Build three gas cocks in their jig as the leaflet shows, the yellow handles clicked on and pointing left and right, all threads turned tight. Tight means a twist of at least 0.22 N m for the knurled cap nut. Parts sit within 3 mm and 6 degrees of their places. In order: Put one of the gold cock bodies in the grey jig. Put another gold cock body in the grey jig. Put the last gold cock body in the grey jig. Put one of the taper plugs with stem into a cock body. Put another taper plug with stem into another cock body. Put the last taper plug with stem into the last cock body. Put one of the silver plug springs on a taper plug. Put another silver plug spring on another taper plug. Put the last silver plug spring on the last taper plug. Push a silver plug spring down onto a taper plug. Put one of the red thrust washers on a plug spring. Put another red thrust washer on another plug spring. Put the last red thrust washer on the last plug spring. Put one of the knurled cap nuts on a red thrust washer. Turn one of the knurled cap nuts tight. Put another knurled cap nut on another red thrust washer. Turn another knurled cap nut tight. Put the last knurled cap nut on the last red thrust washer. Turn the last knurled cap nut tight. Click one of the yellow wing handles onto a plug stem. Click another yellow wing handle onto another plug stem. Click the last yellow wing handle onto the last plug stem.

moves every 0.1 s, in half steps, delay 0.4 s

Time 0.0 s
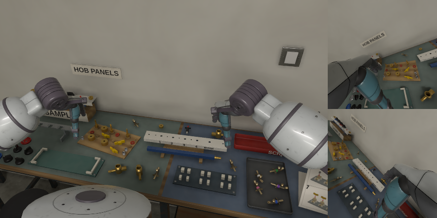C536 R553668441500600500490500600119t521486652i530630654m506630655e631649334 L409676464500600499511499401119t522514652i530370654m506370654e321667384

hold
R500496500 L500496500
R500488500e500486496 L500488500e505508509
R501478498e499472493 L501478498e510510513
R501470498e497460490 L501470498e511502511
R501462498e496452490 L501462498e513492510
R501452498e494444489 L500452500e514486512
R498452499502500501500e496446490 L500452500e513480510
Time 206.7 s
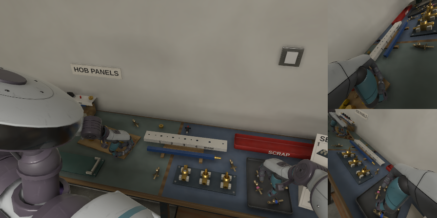C536 R597720416492599509482490598028t521524653i522591655m509554593e600622284 L445740483500600500424500435001t524459633i527428635m509446585e317651446

L551408480500508500500i501506497
L582440469499514502500m500498499e553522539
L604472463499520502500
L614492460500522500500t500494498
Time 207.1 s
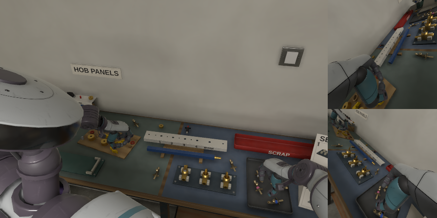C536 R597720417492599509482490598028t521524653i522591655m509554593e600622284 L445723483500600500424500435001t524459633i527428636m509446580e315646445

L615500456500522500500
L613500458500520500500
L613500456500520500500t501496499i501504498e605542539
L613500456501522498500t501498499i501503498m500500501e607534535
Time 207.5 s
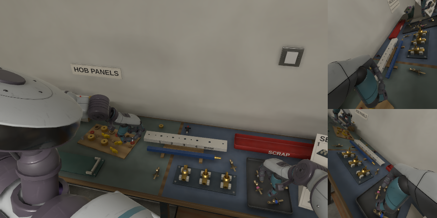C536 R597720416492599509482490598028t521524653i522591655m509554593e600622284 L463712477500600500417500444002t524459633i527429636m509444579e324649452

L613498458501522498500m500501503
L613502458500520500500t500497499
L615498456500520500500
L613500456500520500500t501496499e615520515
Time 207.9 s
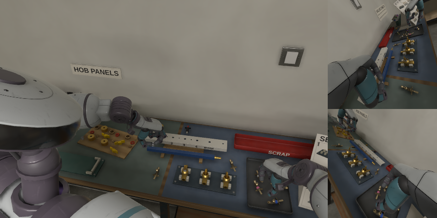C536 R597720416493599509482490598028t521524653i522591655m509554593e600622284 L486712468499600500410499457002t524459633i527428636m509444579e346660461

L613500456501522498500i500504499e614514512
L613502458501522498500i500505498m500500499e612512505
L611510457501520498500t501495498m500499498e611516498
L592522464501516498500i501506497
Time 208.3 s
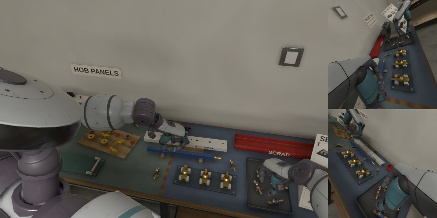C536 R597720417492599509482490598028t521524653i522591655m509554593e600622284 L510713459499600500404499471002t524459633i528428635m509445582e370667466

L559538477501512498500m500499498
L528542490
L507530499
L500516500
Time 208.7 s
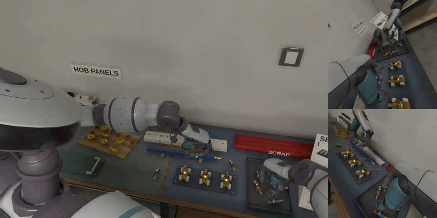C536 R597720417493599509482490598028t521524653i522591655m509554593e600622284 L534714451499600500401499486002t524459633i527428636m509445580e394670468

L498508499
hold
hold
hold
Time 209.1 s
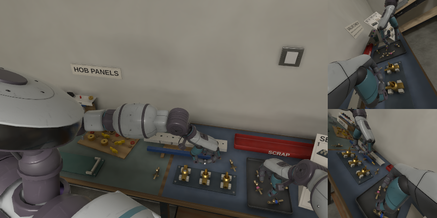C536 R597720417492599509482490598028t521524653i522591655m509554593e600622284 L540721449500600500401500490003t524459633i527429636m509444579e402674466

hold
L500504489
L502506479
L504508476
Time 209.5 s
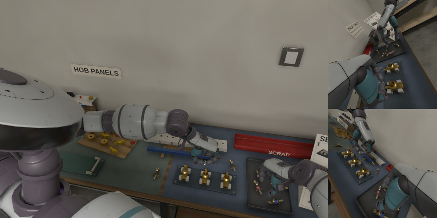C536 R597720416492599509482490598028t521524653i522591655m509554593e600622284 L540722448500600500401500490003t524459633i527429636m509444579e402674465

L504506480
L501506487
L500504496
L499502502
hold
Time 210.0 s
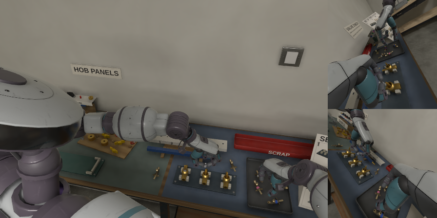C536 R597720416492599509482490598028t521524653i522591655m509554593e600622284 L540723445500600500401500490003t524459633i527429636m509444579e402676465

hold
hold
hold
L500502500
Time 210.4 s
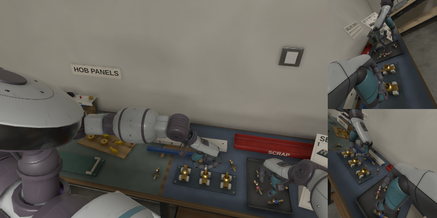C536 R597720416492599509482490598028t521524653i522591655m509554593e600622284 L540723444500600500401500490003t524459633i527429636m509444579e403676464

L500506500
L500510500
L500510500
L500500500
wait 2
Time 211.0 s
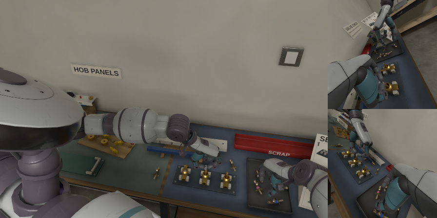C536 R597720416492599509482490598028t521524653i522591655m509554593e600622284 L540724444500600500401500490003t524459633i527429636m509444579e403677464

hold
hold
hold
hold
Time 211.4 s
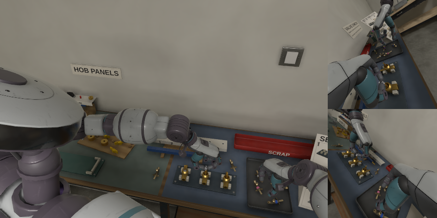C536 R597720416492599509482490598028t521524653i522591655m509554593e600622284 L540724444500600500401500490003t524459633i527429635m509444579e403677464

Lt500497499i501504498
L501496498t500498499i501503498m500501502
L499494497m500501503
L498496499m500501504
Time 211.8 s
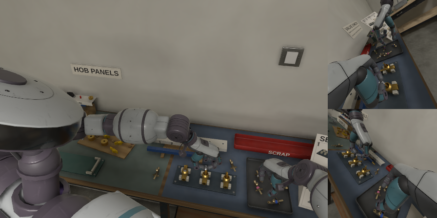C536 R597720416492599509482490598028t521524653i522591655m509554593e600622284 L540725444500600500401500490003t524459633i527429635m509444579e403677464

L496502500
L497506501
L500510500t500497499
L500512500
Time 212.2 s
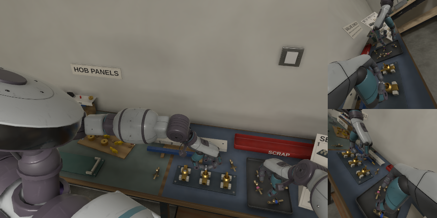C536 R597720416492599509482490598028t521524653i522591655m509554593e600622284 L540724443500600500401500490003t524459633i527429635m509445581e403677464

L500500500m500500499
hold
Lm501500500
Lm500500501
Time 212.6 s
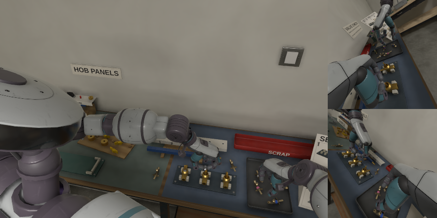C536 R597720416492599509482490598028t521524653i522591655m509554593e600622284 L540725444500600500401500490003t524459633i528429635m509445583e402677464

hold
hold
hold
L500498500
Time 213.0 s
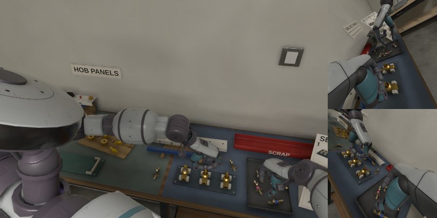C536 R597720416492599509482490598028t521524653i522591655m509554593e600622284 L540725444500600500401500490002t524459633i528429635m509445583e402677464

L498494499
L501494498
L505498498499502502500
L507506499
L504510502
L500512500
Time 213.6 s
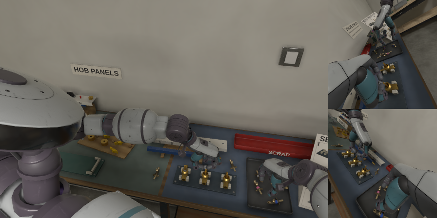C536 R597720416492599509482490598028t521524653i522591655m509554593e600622284 L540724443500600500401500490002t524459633i528429635m509445583e402677464

L500510500
L500512500
L500512500
L500512500
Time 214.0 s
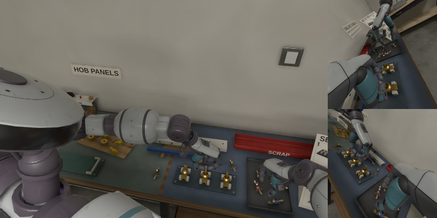C536 R597720416492599509482490598028t521524653i522591655m509554593e600622284 L541725443499600500400499491002t524459633i528429635m509445583e403677464

L500512500
L500498500t501497499i500503499
Lm500500499
hold
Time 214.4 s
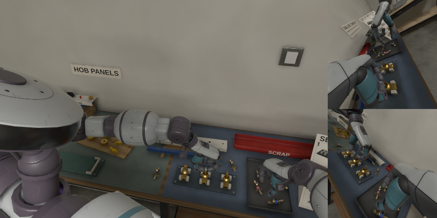C536 R597720416492599509482490598028t521524653i522591655m509554593e600622284 L540727443499600500400499491002t524459633i528429635m509445583e403678463

Lt501497500m500500498
hold
hold
L500502500i500504498
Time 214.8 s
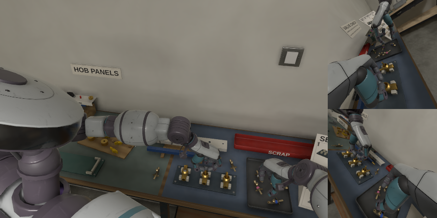C536 R597720417492599509482490598028t521524653i522591655m509554593e600622284 L541727443499600500400499491000t524458632i527429635m509445583e403678463

L499506502i501504498
L499510502
L497514501499498497500m500499499
L497514501t500497499
